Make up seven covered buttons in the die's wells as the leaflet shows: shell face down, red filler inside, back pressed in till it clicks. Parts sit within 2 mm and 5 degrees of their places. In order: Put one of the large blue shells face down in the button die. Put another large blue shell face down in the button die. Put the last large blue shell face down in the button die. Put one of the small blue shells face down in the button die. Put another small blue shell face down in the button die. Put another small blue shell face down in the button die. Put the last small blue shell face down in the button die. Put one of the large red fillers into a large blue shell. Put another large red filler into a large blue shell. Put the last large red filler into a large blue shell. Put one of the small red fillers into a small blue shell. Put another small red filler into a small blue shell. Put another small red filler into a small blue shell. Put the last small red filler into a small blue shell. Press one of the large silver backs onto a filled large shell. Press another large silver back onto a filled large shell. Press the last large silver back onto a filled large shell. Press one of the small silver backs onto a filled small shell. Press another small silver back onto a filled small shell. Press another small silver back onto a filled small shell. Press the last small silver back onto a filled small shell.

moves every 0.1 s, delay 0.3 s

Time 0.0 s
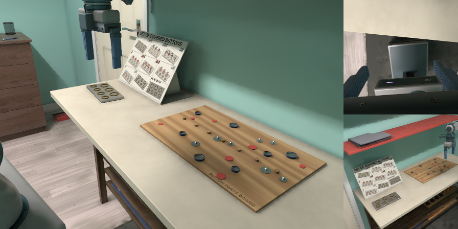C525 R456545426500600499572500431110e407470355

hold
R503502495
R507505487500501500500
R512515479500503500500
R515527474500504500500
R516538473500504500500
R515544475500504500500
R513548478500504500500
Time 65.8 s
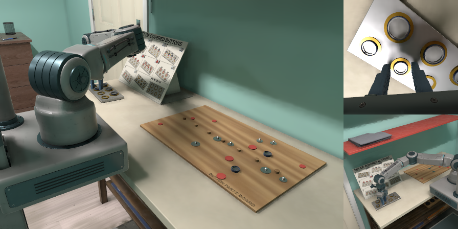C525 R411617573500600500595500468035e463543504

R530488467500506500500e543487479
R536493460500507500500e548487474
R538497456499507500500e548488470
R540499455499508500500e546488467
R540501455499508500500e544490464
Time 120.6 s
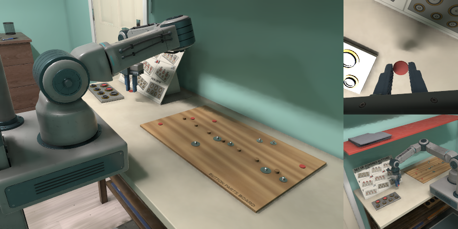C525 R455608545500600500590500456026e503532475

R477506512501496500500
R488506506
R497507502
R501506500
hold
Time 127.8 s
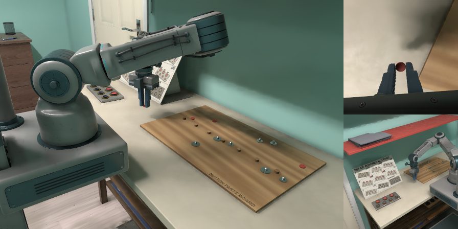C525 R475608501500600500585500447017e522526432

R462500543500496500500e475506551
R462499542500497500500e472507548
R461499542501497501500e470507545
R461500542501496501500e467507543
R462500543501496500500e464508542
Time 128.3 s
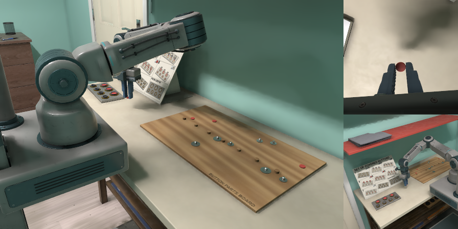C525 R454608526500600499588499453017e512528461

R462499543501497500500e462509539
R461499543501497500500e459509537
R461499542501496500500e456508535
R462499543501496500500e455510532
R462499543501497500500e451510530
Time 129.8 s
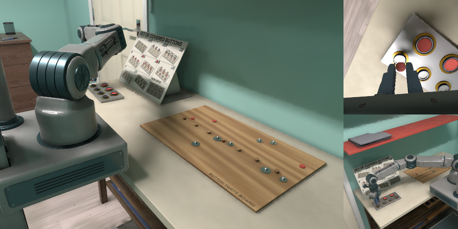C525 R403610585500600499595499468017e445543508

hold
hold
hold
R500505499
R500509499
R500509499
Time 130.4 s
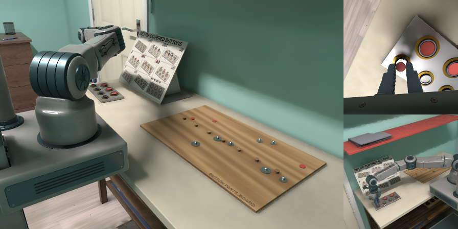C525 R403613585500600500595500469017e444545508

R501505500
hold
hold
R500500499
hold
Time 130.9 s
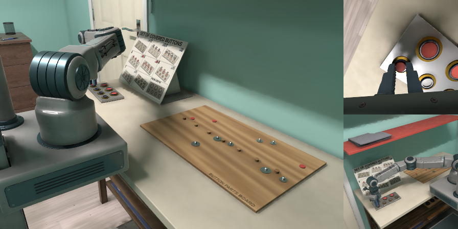C525 R403616585500600500595500469017e444546509

hold
R500500500500500500511
hold
hold
hold
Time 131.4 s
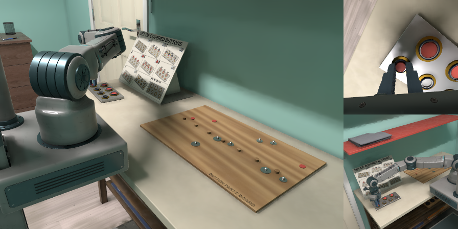C525 R403616585500600500595500469017e444546509

R500499500
R500494500
R502488499
R510483493500501500500
R520483486500502500500e533489494
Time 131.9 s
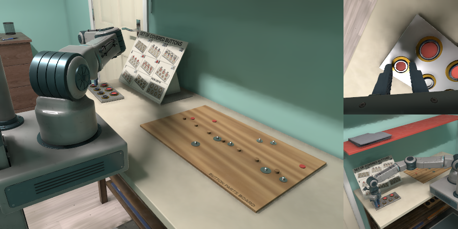C525 R403616585500600500595500469028e444546509

R532487477500503500500e549488489
R540491471500504501500e558489484
R547495467500504500500
R549499466499504500500
R549500466499504500500e553490472
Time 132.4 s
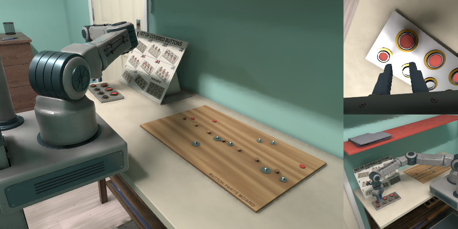C525 R412609578500600501594500466028e456541506

R549501465499505500500e550493470
R549500465499504500500e548495467
R549500465499504500500e544493465
R549500466499504500500e541493463
R549500465499504500500e538494461
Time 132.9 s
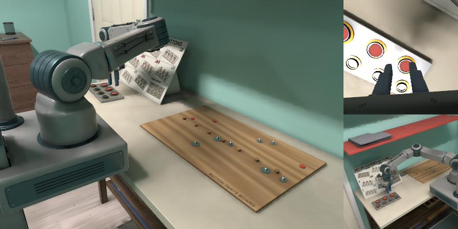C525 R436608560500600501591500458028e485535492

R549500466500504500500e536495459
R548501466500505500500e533495457
R548500466499505500500e530495456
R548500465499504500500e527496455
R549500465499504500500e524496454
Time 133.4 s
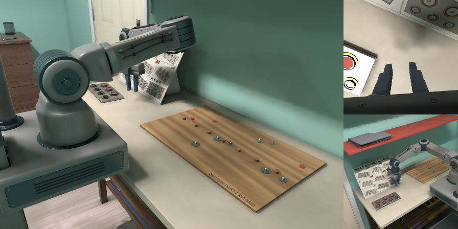C525 R461608542500600501588500452028e506532472

R549500465499504500500e521496453
R548500466499504500500e518497453
R548500466500504500500e515497453
R548500466500504500500e512498454
R548501466500504500500e510499454
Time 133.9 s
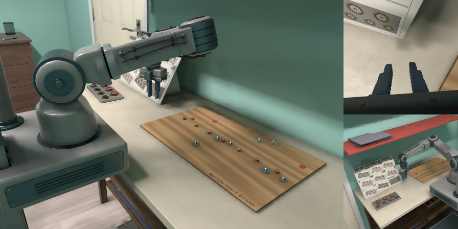C525 R485608524500600500584500445028e519530448

R548504466500504500500e507501458
R547508467499505499500e506504460
R542511471499505499500e504506467
R535512475500504500500e502505474
R525510482500503500500e501505481
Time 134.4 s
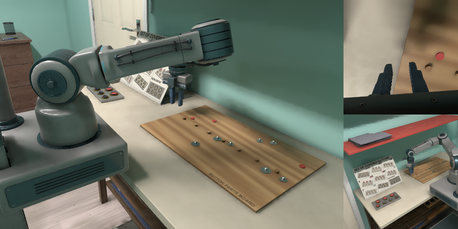C525 R510609505500600501580501439028e525529424

R516506489e501505488
R507503495
hold
R500500500
hold
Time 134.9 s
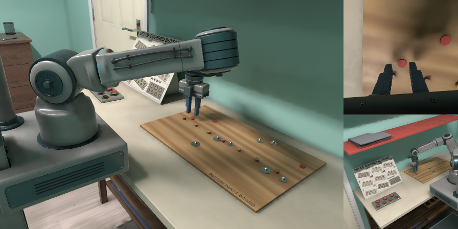C525 R524614495500600500576500435028e526532411

R500501500
R499505500
R498509500
R499511500
R500509500
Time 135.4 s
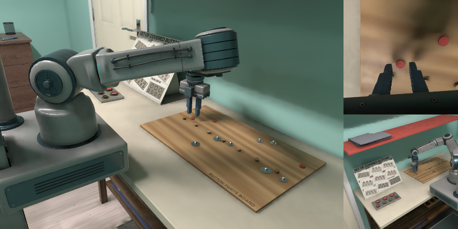C525 R524614495500600500576500435028e526532411

R500505500
hold
hold
hold
R500500500500500500487
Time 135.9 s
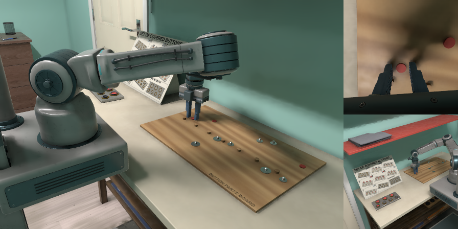C525 R523618495500600500576500435028e526534411

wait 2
R500500500500500500497
R500497499
R500491499
R496485503
R488480508500499500500e498490507
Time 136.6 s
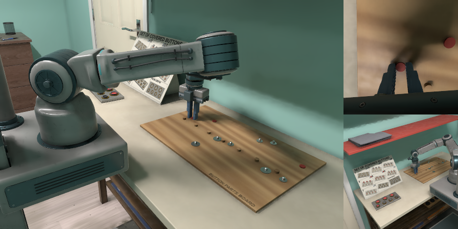C525 R523618495500600500576500435017e526534412

R477480515500497500500e498491514
R466484522500496500500e498494524
R458490528500496500500e497495533
R453496531500496500500e496498538
R452498531500495500500e494500542
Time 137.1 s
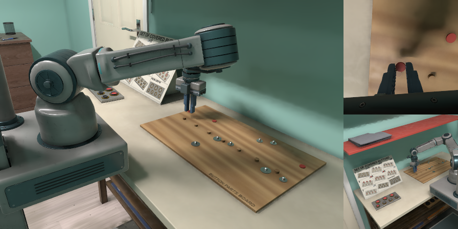C525 R519611498500600500577500437017e525530414

R451499531500495501500e492501543
R451500532500495501500e489501545
R452500532500496500500e487502545
R452500532501496500500e484503546
R452500531501496500500e481503546
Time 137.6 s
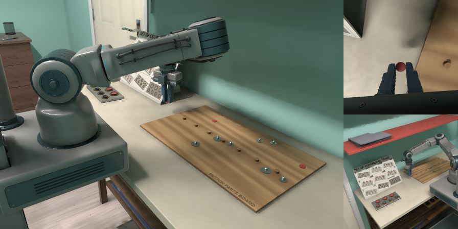C525 R496608514500600500582500443017e523529434

R452500531500495500500e478504546
R452500531500495500500e475503545
R451499531501495501500e473504543
R452499532501496500500e471504541
R452499532501496500500e468506541
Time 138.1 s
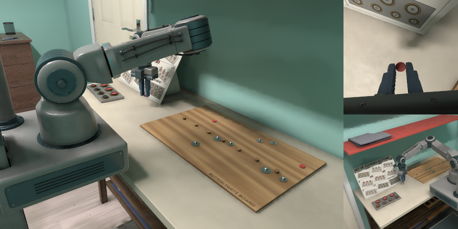C525 R474608529500600500586500449017e514530458

R452500532500495500500e465507540
R451500531500495500500e462507538
R452500531501495500500e460506535
R452500531501496500500e457505533
R452500531501496501500e455506531
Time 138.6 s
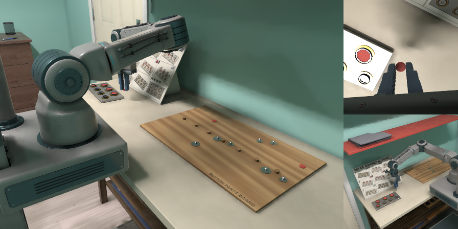C525 R447608548500600500590500457017e499533480

R453501530501496501500e455509528
R457503528501495500500e456511524
R465504523500496500500
R475506516500497500500
R486507510
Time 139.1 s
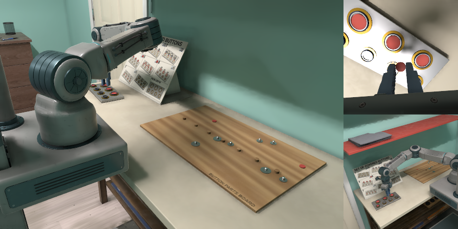C525 R422608565500600500593500464017e476536497

R494508504
R499507501
hold
R501501500
hold
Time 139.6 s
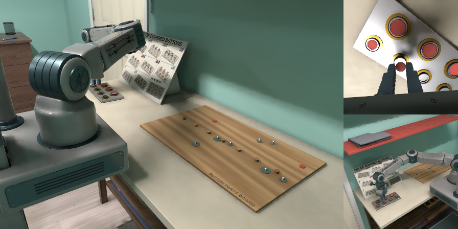C525 R411612573500600499595500468017e463540504

hold
R500500499
hold
R500502499
R499506499
R499508499
R499507499
R500504500
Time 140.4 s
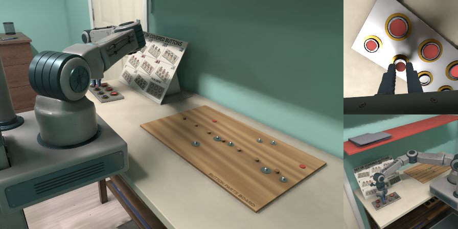C525 R411613572500600500595500468017e463541504

hold
hold
hold
R500500499500500500515
R500500499500500500511
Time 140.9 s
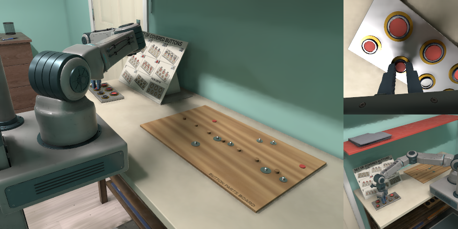C525 R411616572500600500595500468017e463542504

hold
hold
R500496500
R500491500e501497499
R505486497e508494496
R515484491500501500500e518492493
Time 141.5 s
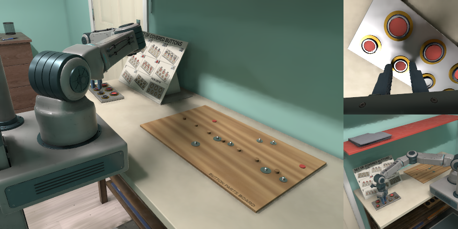C525 R411616572500600500595500468028e463542504

R527485485500503500500e530489487
R538489478500504500500e540488481
R545494474500505500500e545489476
R548497472500505500500e546491472
R549499471500505500500e544492470
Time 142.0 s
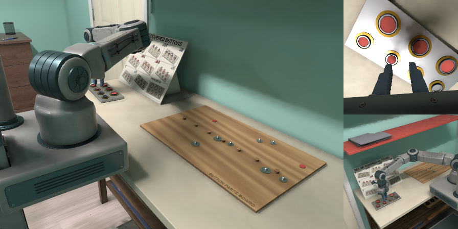C525 R416610569500600500594500467028e470538501

R549500471499505500500e542495468
R550500471499505500500e539496467
R549500471499505500500e537495464
R549500471500505500500e534492462
R549500470500505500500e532493460
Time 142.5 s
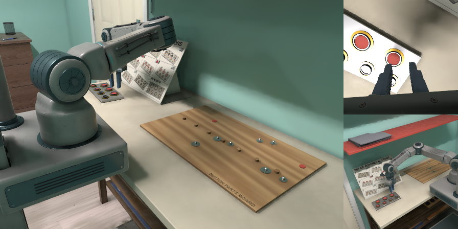C525 R440608554500600501591500458028e493534486

R549500471499505500500e529495460
R550500471499504500500e527498459
R550500471499504500500e524498459
R549500471500505500500e521496458
R549500471500505499500e518497459
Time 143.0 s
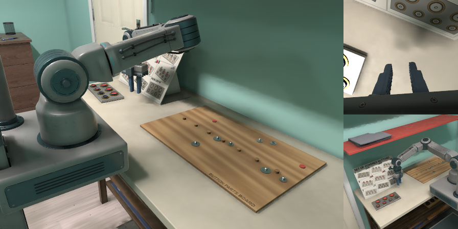C525 R465608538500600501587501450028e510531465

R549500471499505499500e516499459
R549500471499505500500e514500459
R549500471500505500500e512500458
R549500471500505500500e509499461
R549500472500505500500e507499462
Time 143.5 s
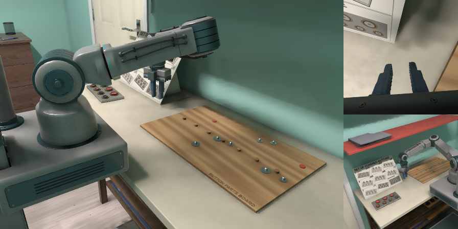C525 R490608523500600500582500443028e520530443

R549500472500505500500e505499464
R549500471500505500500e504502466
R549502471500505499500e503504468
R549505472500505499500e502505472
R546508474499505500500e501505476
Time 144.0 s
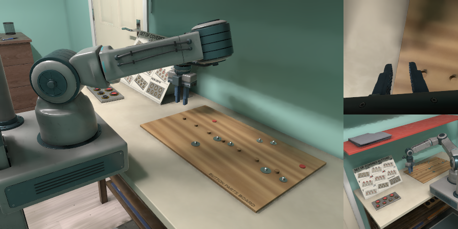C525 R515608508500600500577501436028e525530423

R540510477499505500500e501507482
R531510482500504500500e501508486
R521508488500503499500
R512504493
hold
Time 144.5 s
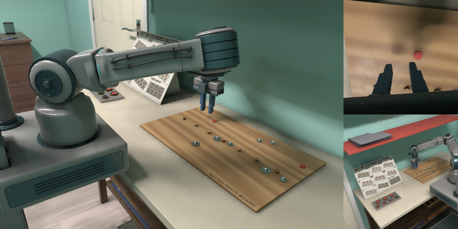C525 R537610494499600500572500430028e526533409

R501500499
hold
hold
R500506500
R500512500
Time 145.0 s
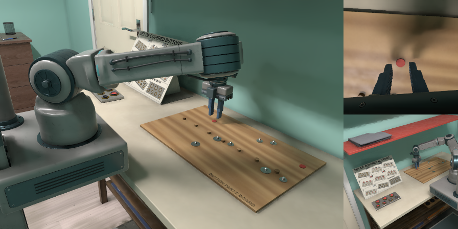C525 R544613489500600500569500428028e526534407

R500514500
R500510500
R500506500
hold
hold
hold
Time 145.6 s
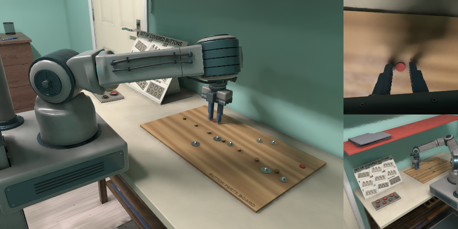C525 R544618489500600500569500428028e526536407

R500499500500500500487
hold
hold
R500500500500500500497
R500497500
R500492500e500500499
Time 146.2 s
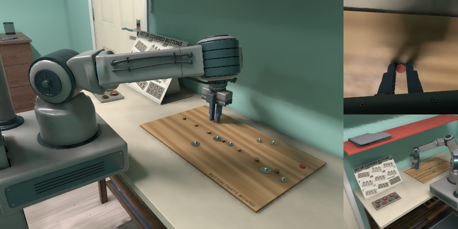C525 R544618489500600500569500428017e526536407

R495485502
R488481506500498500500
R477480512500497500500
R465484518500496501500e499491513
R456489523500495501500e499493518
R452495525500494500500e499496524
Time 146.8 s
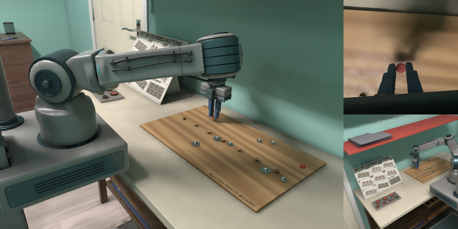C525 R542613490500600500570500428017e526534407

R451498526500494500500e498496528
R451500526500495500500e498499530
R450500526500495500500e496497534
R449500526500495500500e495499535
R450500526500495501500e493500538
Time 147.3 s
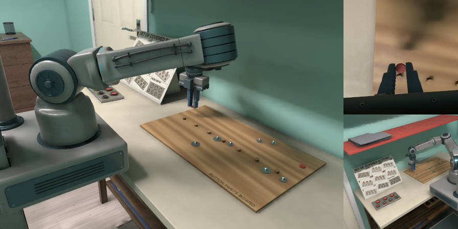C525 R521608502500600500576500435017e525530417

R451500526500495501500e492501538
R451500526500495500500e490501539
R450500526501494500500e487502541
R450500526501494500500e485502541
R451499526500495501500e482502542
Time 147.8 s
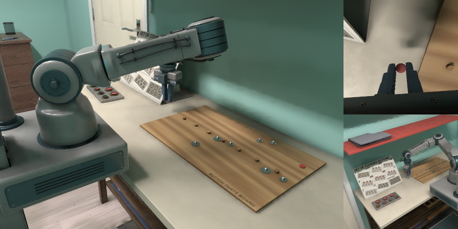C525 R498608515500600500581500441017e522529436

R451500527500495501500e479503543
R451500527500495500500e477503542
R450500526500495500500e474504542
R450499526501495500500e472504540
R450499526501495500500e470504538
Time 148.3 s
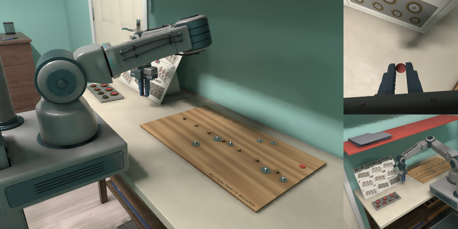C525 R471608531500600500587500450017e514530458

R451499526501494500500e468505537
R450500526500494501500e465505536
R450501526500495501500e462506535
R453502525500495500500e462506531
R457503523501495500500e464508527
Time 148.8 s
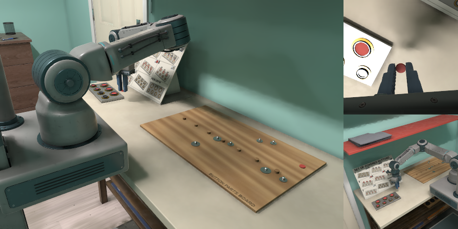C525 R445608545500600500591500458017e500532479

R464504518501495500500e470509521
R473505513
R485506508
R494507504
R499507501500499500500
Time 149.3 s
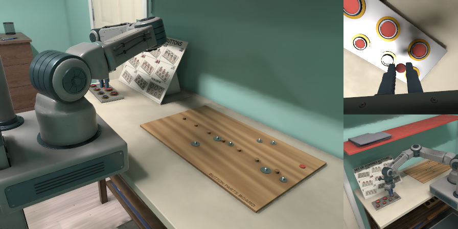C525 R422609557500600500594500467017e481536495

hold
R500502500
hold
hold
hold
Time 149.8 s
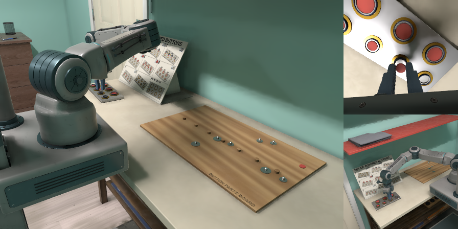C525 R418612560500600500595500469017e477538497

R500504499
R500508500
R500508500
R500505500
hold
hold
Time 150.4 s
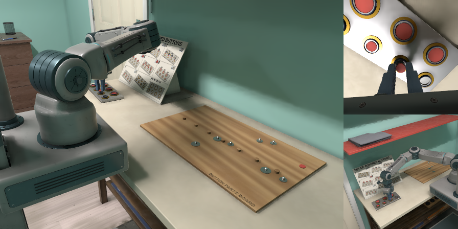C525 R418614560500600500595500469017e477539497

hold
R500500500500500500511
hold
hold
hold
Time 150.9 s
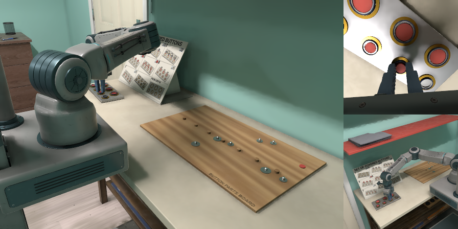C525 R418616560500600500595500469017e477539498

R500496500
R500491500
R505486496501501500500
R514484489500502500500e517491489
R525486480500504500500e528491482
R535490473500506500500e536490475
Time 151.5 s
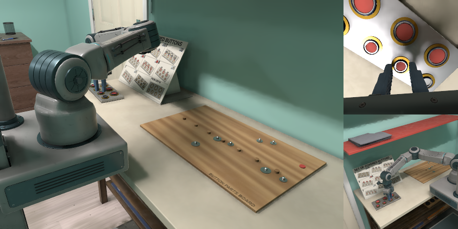C525 R418614560500600500595500469028e477538497

R541494468500506500500e540489469
R545497466499506500500e541491465
R546499465499507500500e540493462
R546500465499507500500e537493460
R545501465500506500500e534492458
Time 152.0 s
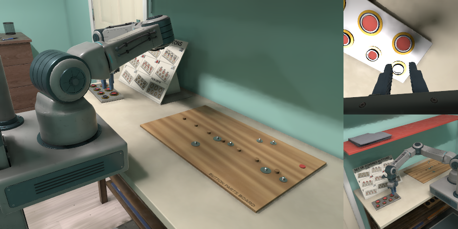C525 R432608549500600501592500461028e491533487

R546500465500506500500e532492455
R546500464499506500500e530494453
R546500464499507500500e527496452
R545501465499507500500e524496451
R546500465499506500500e520496450
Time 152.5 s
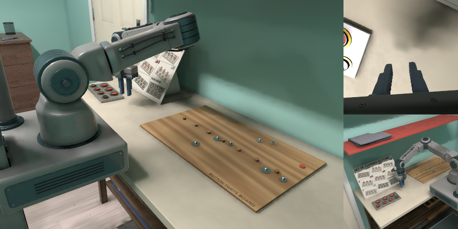C525 R455608531500600501587500451028e510529465

R546500465499506500500e518496447
R546500465500506500500e514496447
R546500465500507500500e510496449
R546500465500507499500e507497449
R546500465499506499500e505499450
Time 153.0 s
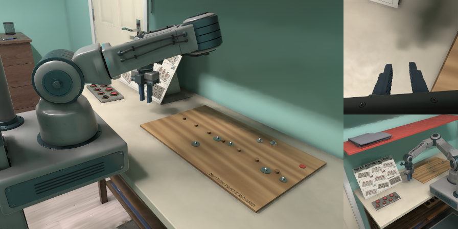C525 R478608512500600500581500441028e521527439

R545500465499506500500e502499451
R545500465500507500500e499499453
R546500465500507500500e497500453
R546500465500506500500e495500457
R546500466499506500500e494500461
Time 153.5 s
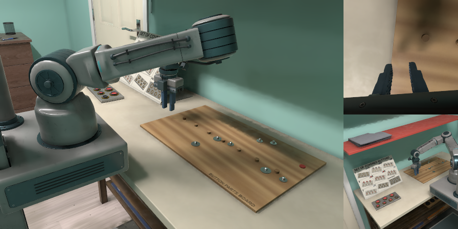C525 R501608493500600500574500433028e524526412

R545500466499506500500e493501464
R545500465500507500500e492502467
R546500465500507499500e491501469
R546499465500506499500e492504474
R546500466500506499500e492503476
